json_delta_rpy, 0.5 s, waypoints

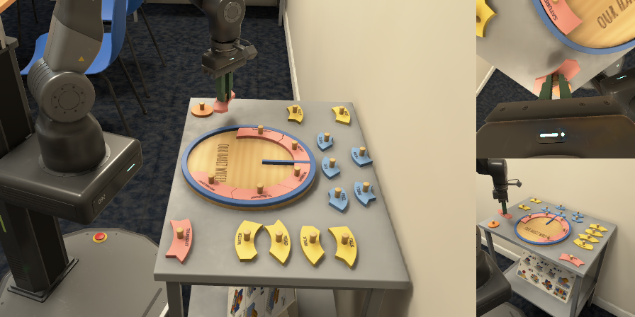R 342 257 73, 0 0 -100, -37 -93 0, 13. Camera 747 -783 681, -27 77 -59, 94 34 2

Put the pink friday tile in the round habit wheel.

{"arm": {"position": {"x": 26.9, "y": -111.6, "z": -6.2}, "rotation": {"roll": 0.1, "pitch": -0.2, "yaw": -35.3}, "grip": 0.08}}
